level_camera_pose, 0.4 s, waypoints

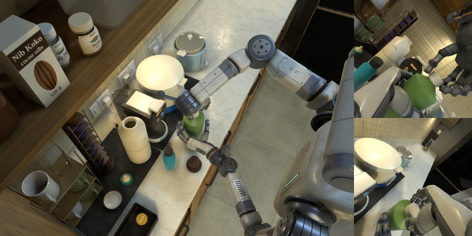R 45 820 556, 1 100 0, 37 0 93, 45, tips 12 18 124, 21 77 126, 4 79 126, -13 72 122, -27 73 110. L 49 893 550, -9 -1 100, 100 2 9, 96, tips 15 9 124, 21 -103 125, 4 -103 126, -13 -102 122, -28 -98 106. Camera 1087, -2 84 54, 100 2 0
R511705389501600500537500593045t500500500i500500500m500500500r500500500l500500500 L512723388491499600600502509096t500500500i500500500m500500500r500500500l500500500

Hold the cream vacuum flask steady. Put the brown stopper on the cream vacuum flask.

R511705389501600500537500593047t502497500i499502499m500499500r500506500l500507499 L512723387t500503499i500498500m500498500r500496500l500494497
